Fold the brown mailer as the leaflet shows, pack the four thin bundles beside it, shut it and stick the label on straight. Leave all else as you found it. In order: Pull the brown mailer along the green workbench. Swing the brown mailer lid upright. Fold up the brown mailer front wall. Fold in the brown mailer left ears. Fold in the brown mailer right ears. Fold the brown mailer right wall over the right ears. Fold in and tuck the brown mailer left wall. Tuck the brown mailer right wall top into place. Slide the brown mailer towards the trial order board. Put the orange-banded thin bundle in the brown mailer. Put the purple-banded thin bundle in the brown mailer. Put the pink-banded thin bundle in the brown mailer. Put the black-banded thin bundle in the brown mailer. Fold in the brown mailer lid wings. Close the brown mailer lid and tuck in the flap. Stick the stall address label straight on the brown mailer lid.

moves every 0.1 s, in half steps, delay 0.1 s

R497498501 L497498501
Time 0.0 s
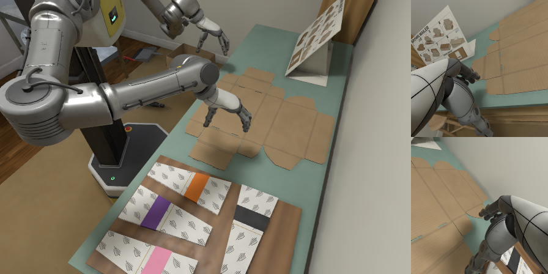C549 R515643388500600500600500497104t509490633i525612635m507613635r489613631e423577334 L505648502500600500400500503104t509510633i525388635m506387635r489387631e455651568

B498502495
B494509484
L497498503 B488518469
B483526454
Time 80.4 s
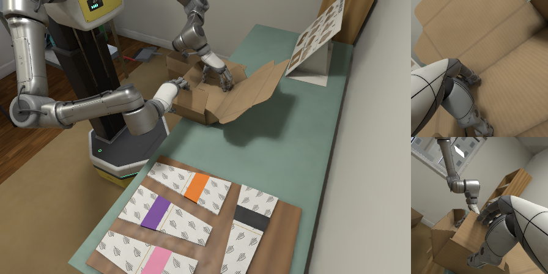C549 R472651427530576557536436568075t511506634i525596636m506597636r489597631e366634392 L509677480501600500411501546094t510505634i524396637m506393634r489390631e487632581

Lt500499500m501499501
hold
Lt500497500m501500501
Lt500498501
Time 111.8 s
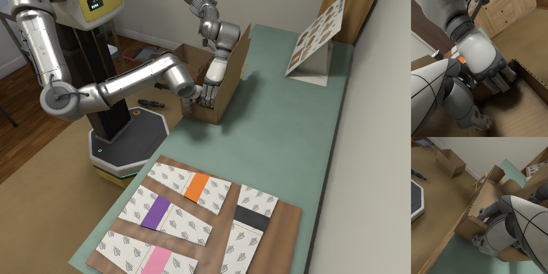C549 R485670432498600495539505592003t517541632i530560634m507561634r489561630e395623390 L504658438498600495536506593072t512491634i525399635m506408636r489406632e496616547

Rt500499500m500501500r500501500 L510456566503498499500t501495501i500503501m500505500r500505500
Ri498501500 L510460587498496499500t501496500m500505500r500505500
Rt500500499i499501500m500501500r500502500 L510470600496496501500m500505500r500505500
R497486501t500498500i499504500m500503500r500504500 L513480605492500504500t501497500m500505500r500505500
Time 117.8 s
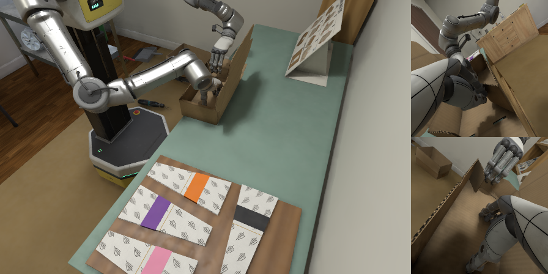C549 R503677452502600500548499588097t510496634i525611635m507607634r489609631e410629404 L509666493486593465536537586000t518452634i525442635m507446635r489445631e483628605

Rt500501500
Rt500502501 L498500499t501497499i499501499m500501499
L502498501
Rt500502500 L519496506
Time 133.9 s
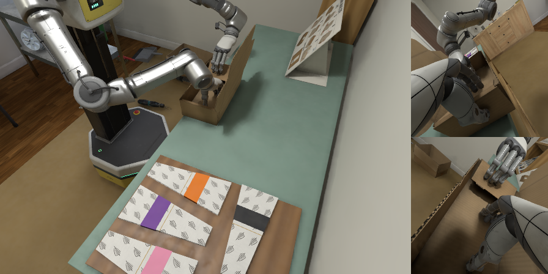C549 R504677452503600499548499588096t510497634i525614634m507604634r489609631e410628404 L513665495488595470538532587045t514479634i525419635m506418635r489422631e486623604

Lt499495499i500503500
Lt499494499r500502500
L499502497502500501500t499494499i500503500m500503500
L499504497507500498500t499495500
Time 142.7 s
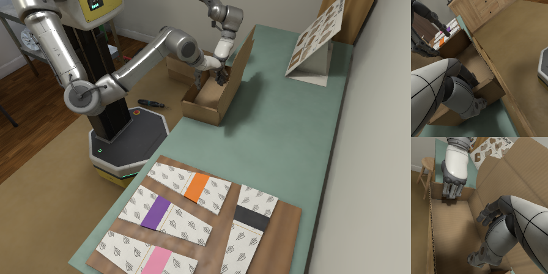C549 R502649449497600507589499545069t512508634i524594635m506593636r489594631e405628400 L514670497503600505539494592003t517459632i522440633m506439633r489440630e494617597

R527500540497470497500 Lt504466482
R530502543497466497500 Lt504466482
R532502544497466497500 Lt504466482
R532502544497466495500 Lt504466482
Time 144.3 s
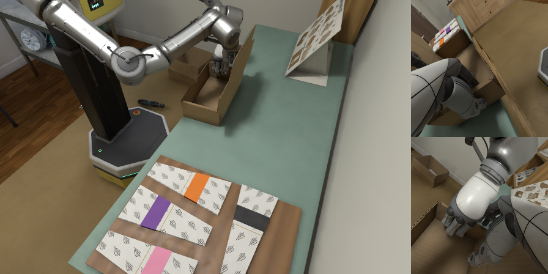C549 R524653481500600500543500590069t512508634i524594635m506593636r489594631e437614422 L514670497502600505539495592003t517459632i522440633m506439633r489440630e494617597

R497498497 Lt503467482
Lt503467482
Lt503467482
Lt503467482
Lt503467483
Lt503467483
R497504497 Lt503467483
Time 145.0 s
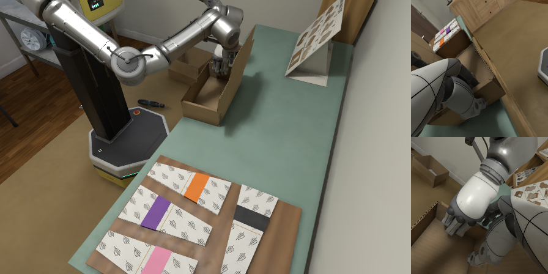C549 R524653481500600500543500590069t512508634i524594635m506593636r489594631e437614422 L514670497502600505539495592003t517459632i522440633m506439633r489440630e494617597

R497512495 Lt503467483
R496518492 Lt503467483
R495520494 Lt503467483
R495522494 Lt503467483
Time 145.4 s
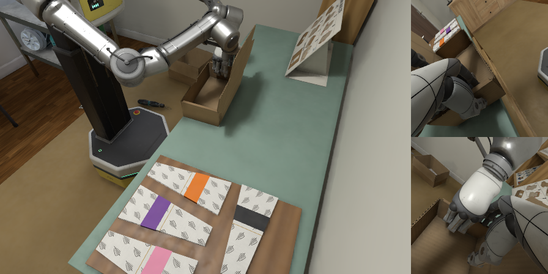C549 R524656480500600500543500590069t512508634i524594635m506593636r489594631e436615422 L514670497502600505539495592003t517459632i522440633m506439633r489440630e494617597

R495524494 Lt503467483
R496532492 Lt503467483
R494540492 Lt503467483
R494542492 L497512503t503467483
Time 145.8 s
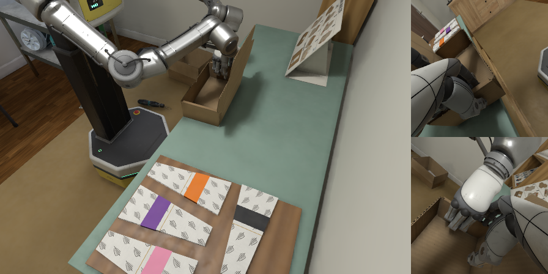C549 R524657479502600503543496590070t512508634i525596634m506593636r489594631e435617422 L514670497503600505539494592004t517459632i522440633m506439633r489440630e494617597

R495542494i500496502 Lt503467483
Lt503467483
Ri500493503 Lt503467483
Ri500491503 Lt503467483
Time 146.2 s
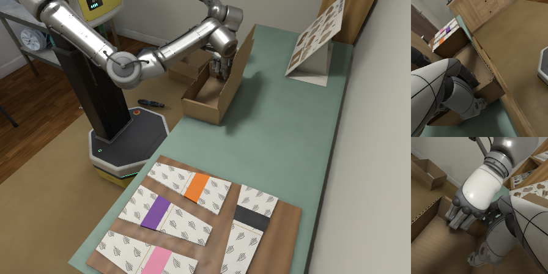C549 R524658479503600506543494590073t512508634i525600634m506593636r489594631e434618421 L514670497503600505539494592004t517459632i522440633m506439633r489440630e494617597

Ri500489502 Lt503466482
Ri500487502 Lt503466482
Ri499486501 Lt503466483
Ri499485501 Lt503466483
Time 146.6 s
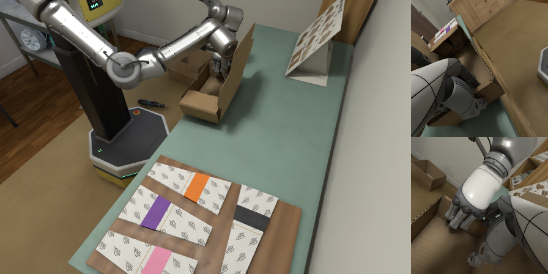C549 R524658479503600507543493590073t512508634i526600636m506593636r489594631e434618421 L514670497503600505539494592004t517459632i522440633m506439633r489440630e494617597

Ri499484501 Lt502469485i501515494
Ri499484501 Lt501477490i501511496m499503499r499504498
Ri499484500 Lt500485495i501506498m500501500r499503499
Lt499490497i500502499m500500501r500502499
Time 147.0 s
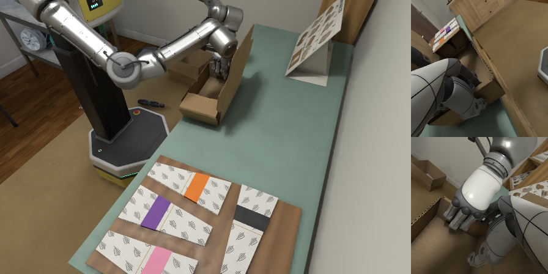C549 R524658479503600507543493590071t512508634i525596636m506593636r489594631e434618421 L514670497503600505539494592004t517459632i525439634m506439633r488439631e494617597

Ri499485500 Lt499494498i500501499m500499500
Lt499496499i500501500r500502499
Lt499498500i500501500r500501499
Lt499498500m500501500r500501500
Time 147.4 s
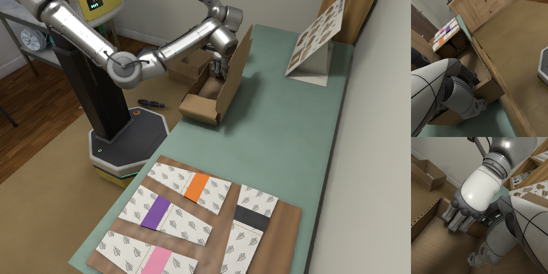C549 R524658480502600506543493590070t512508634i525594635m506593636r489594631e434618421 L514670497503600505539494592007t517460632i525437634m506437634r488439631e493617597

Ri499487501 Lt499498500r501500500
Lt499499500
Lt499499500
Ri498486501
hold
Lt500488496i498508498m500504499r499502499
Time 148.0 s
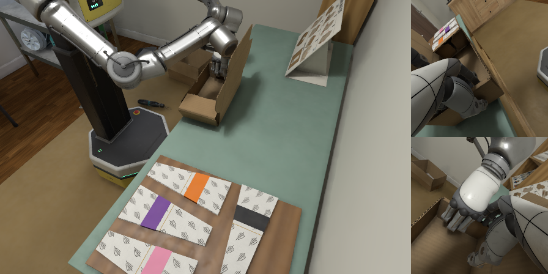C549 R524658480502600506543493590070t512508634i525594636m506593636r489594631e434618421 L514671497502600505539494592008t517461633i525437634m506437634r489438631e493617597

Lt502474489i497515494m500508497r499504499
Ri499486500 Lt504465481i497521490m500511495r500505498
Lt504465481
L500502500t504465482i495521491m500511495r500505498
Lt505464481i491518491
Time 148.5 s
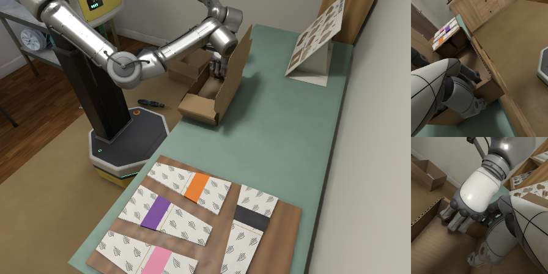C549 R524658480502600506543493590070t512508634i525594635m506593636r489594631e434618421 L514671497502600505539494592003t517459633i531441634m507439634r489439630e493617597

Lt505464481
Lt505464481i491519491
Lt505465482
Lt502482493i495510496m499505498r500502499
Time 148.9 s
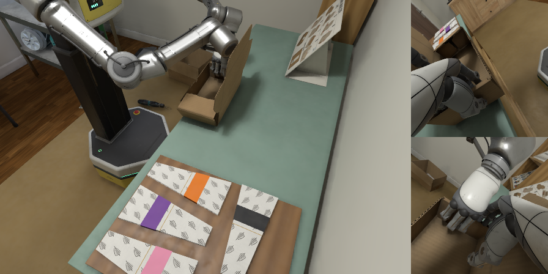C549 R524658480502600506543493590070t512508634i525594635m506593636r489594631e434618421 L514671497502600505539494592003t517459633i530441634m507440634r488439630e493617597

Lt500499500i499500500m500499500r500499500
Lt500501500i499499500
Li501499500r500499500
Rm500501499 Lm500499500r500499500
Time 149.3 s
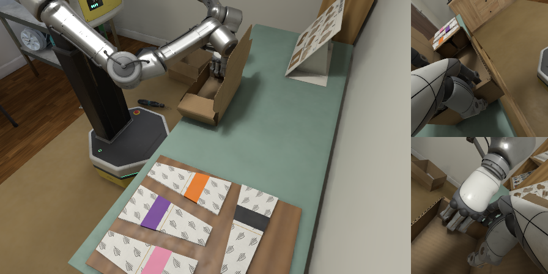C549 R524658480502600506543493590069t512508634i525593635m506593636r489594631e434618421 L514671497502600505539494592007t517461633i530439634m507438634r488438631e493617597

Lt500501500i500499500m500499500r500498500
Lt499505500i500495500m500494500r500494500
Lt498511500i499490500m500489500r500491500
Rm500500501 Lt498512501i498486501m500487501r500488501
Lt498512501i497487501m499488501r501488501
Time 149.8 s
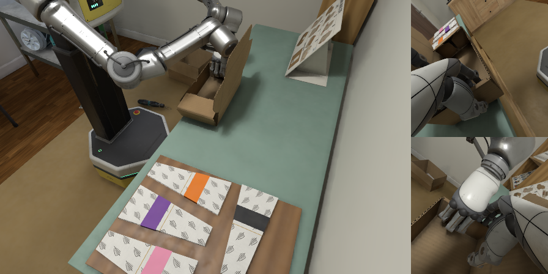C549 R524658480502600506543493590069t512508634i525593635m506594635r489594631e434618421 L514671497502600505539494592018t516466633i530433634m507432634r488432630e493617597

Ri499488501 Lt498511501i497488501m499489501r501488501
Lt499508500i497493500
hold
hold
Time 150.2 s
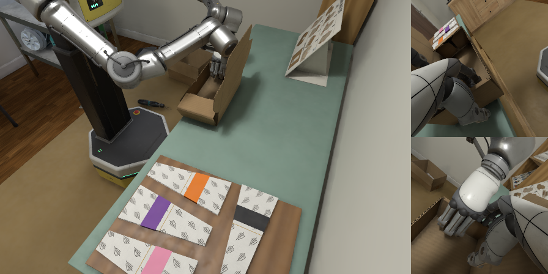C549 R524658480502600506543493590069t512508634i525593635m506593635r489594631e434618421 L514671497502600505539494592047t513480634i526418636m506417635r489417632e493617597

hold
Ri498488501
hold
Ri498489501m500501500r500501500
R490520484486500504500t500498500i499491501m500503500r500502500
R482490471488500505500
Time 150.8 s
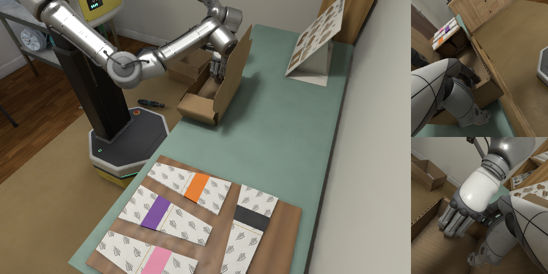C549 R523658479502600506543494590070t512508634i524594636m506594636r489595631e434618421 L514671497502600505539494592049t513482634i525417635m506416635r489416632e493617597

R468468454491500503500i499489501r500502500
R453454443496502499500i500503500r500501500
R438462430503502497500i501509499
R434472418510502495500i501509499 Lm500501500
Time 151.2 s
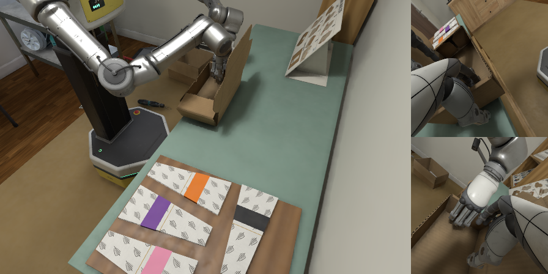C549 R516652469502600504544496590070t511506634i523588637m506596636r489597631e429617412 L514672497502600505539494592049t513482634i525417635m506416635r489416632e493617597

R434484412519500493500 L499474497496500501500t499503500i500497500m500497500r500496500
R435492408526498489500 L502434492491498503500t500501500i500498500m500498500r500497500
R435496406530498486500 L502416480490496505500t500503500i500497500m500497500r500497500
R435498408531498487500 L501424463492492504500t499505500i500495500m500495500r500495500
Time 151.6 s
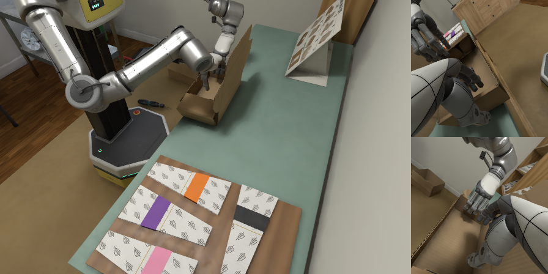C549 R502648450510598519543478588074t511506634i524595636m506597636r489597631e409622398 L515662496501600501538499592053t513484634i525415635m506414635r489413632e494615598

R438500411534496486500 L499452443495490503500t499508500i500492500m500492500r500492500
R441504414536496486500 L498482428500490500500t498510500i500490500m500490500r500490500
R449514423535496488500 L498514428503490499500t498511500i500489500m500489500r500490500
R457524436531494487500 L497544438503492499500t498511500i500489500m500489500r500489499
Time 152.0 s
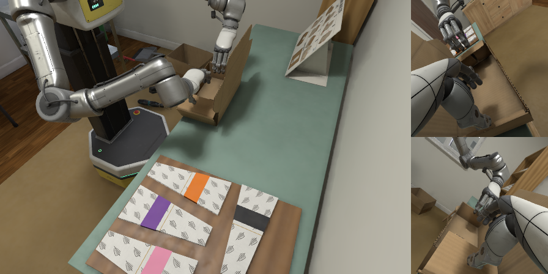C549 R490648432520588543537453580074t511506634i524595636m506597636r489597631e389627391 L514654482500600499532501595072t511493634i525405635m506405635r489404632e498613590

R466540454526494489500 L491574455503494499500t498511500i500489500m500489500r500489499
R477558467519496493500 L491592470t499508500i500492500m500492500r500492500
R485548483512498495500 L493582483
R493522496 L495558494
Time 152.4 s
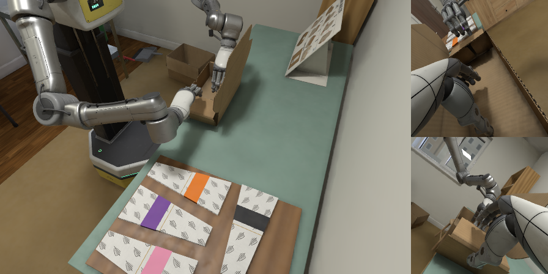C549 R484658423525577558530436571074t511506634i524595636m506597636r489597631e383633394 L513670473499600501528499596098t509506634i525392635m506392636r489391631e496620579

L497542503
L497536503
L499526504
L499524504
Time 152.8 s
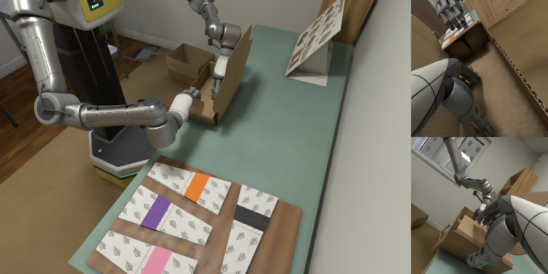C549 R483659423525576559529436571074t511506634i524595636m506597636r489597631e382634395 L513677472500600499528501596099t509507634i525391635m507392634r489391632e493624578

hold
Lt500499499m500498502
hold
Lm499497502
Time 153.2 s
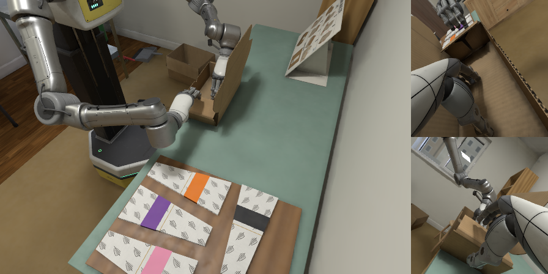C549 R483659423525577559529436571074t511506634i524595636m506597636r489597631e383634395 L513677472500600498528502596100t509508633i525392636m507393634r489391632e492625578

Lt500497500
Lm499496503
Lt501496501
R503500499
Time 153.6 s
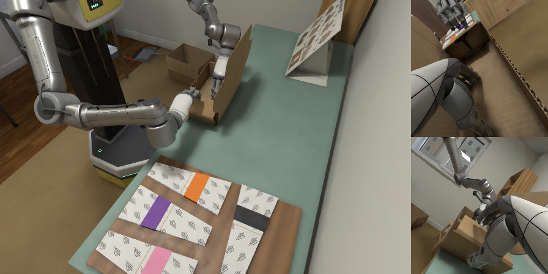C549 R483659423525577559529436571074t511506634i524595636m506597636r489597631e383634395 L513677472500600498528502596100t509508633i525391635m507393635r489391632e492625578

Lm498496502
Lm498495502
Lt501496502
hold
R501500503502500501500t500502500m500498500r500498500 Lt501495502
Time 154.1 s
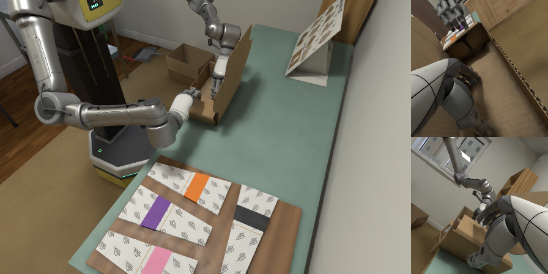C549 R483659423525577559529436571074t511506634i524595636m506597636r489597631e383634395 L513677472500600497528503596099t509508633i525391635m507393636r489391632e492625578

R501504504504500499500t500501500i500502500m500500499r500497500 Lm498494501
R499506508509502497500t500509500i500497500m500497500r500495500
R497508510512502495500t500501500i500500499m500498500r500499500 Lm497493501
R497510510512502495500t500503500i500497499m500495500r500497500
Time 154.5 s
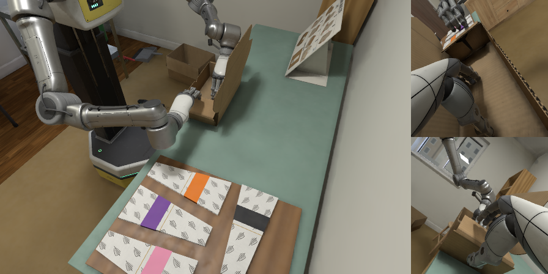C549 R483660424526574562529433568071t512508634i524596636m506595635r489594631e383636396 L513677472500600497528503596098t509507634i525391635m507393636r489391632e492625578

R499510508512502495500t501503500i501496500m500495500r500495500
R501508511t501503500i500494500m500495500 L499524504t501496500
R506504521491500503500t501504500i500494500m500496500 Lm497493501
R510500528476500509500t500505500i500497500m500498500
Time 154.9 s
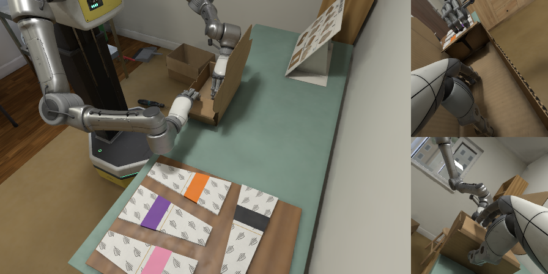C549 R483661426530568567528427562061t512513634i525591635m506590635r489589631e382639399 L513677472500600497529503596098t509506634i525391635m507392636r489391632e492625578

R512498527471500512500t501515498i500493499m500496499r500496500 Lm497493501
R511500524470500514500t501519497i499491499m500495499 Lm497493500
R510504522470500514500t501521496i499489499m500494499 Lm497493500
R507506517474500511500t499494501i500501501m500500501
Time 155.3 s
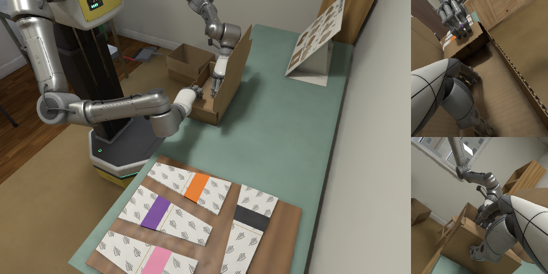C549 R485662432523583552533444576044t514524633i524582635m506585635r489585631e383636397 L513677472500600497529502596099t509507633i525391635m507392635r489391632e493625578

R505508512476500509500t499495502i501503501r500497500
R505512510479500508500t499494502i501503501m500499501r500498500 Lt501495502m497492501
R505510506481500509500t500499500m500499500r500496500
R501512503483500507500t500507499i500496500m500498500r500495500
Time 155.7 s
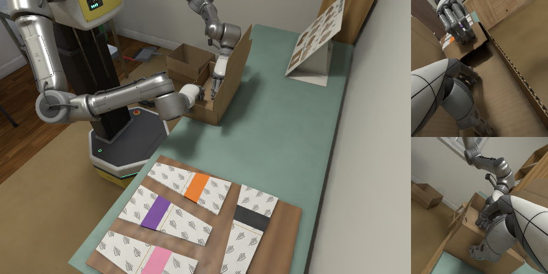C549 R486664434516592535537462585046t514521634i525582635m506584635r489582631e386632394 L513677472500600498529502596099t509507633i525391635m507392635r489391632e493625578

R500512500483500507500m500499499
R500510500481500507500t500507499i500495499m500498499r500497500
R500510500483500507500t500506499i500495499m500498499r500497500
R500510500486502506500t500506499m500498500 Lm497492501
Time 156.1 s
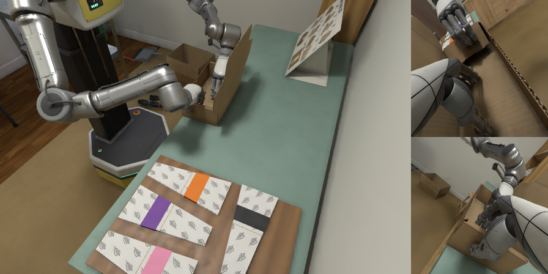C549 R486667433510597522539476589039t514525634i525579635m506581635r489578631e388630393 L513677472501600498529502596098t509506634i525391635m507392635r489391632e493625578

R501508498486502506500t500507499i500497500m500498500
R500506500486500506500t499507499i499496500m500497500r500499500 Lt500497500
R500504500486500506500t499507499i499495500m500497500r500498500
R500504500487500507500t499508498i499495499m500497500
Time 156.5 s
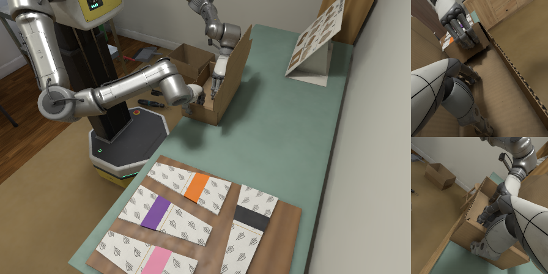C549 R486668433505599511541488591031t515530633i525575635m506579634r489575631e390628392 L513677472501600498529502596098t509506634i525391635m507391635r489391632e493625578

R501504498487500507500t499510498i500495499m500496500r500497500
R501504498486500506500t499510498i500494499m500496500
R500504500486500506500t498510498i500494499r500498500
R500504500488500505500t498511497i500493498m500497499r500497500
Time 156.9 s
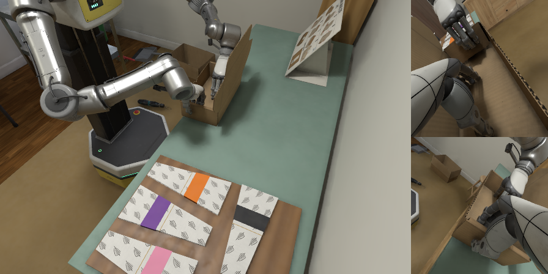C549 R485669432500600500541500591022t516534633i524570634m506574634r489572631e393626392 L513677472500600498529502596099t509506633i525391635m507391635r489391632e493625578

Rt498512496i499493498m500496499 Lm497491502
Rt498512496m500496499r500497500
Rt498513496i499494499
Rt498514496i500494499m500498500
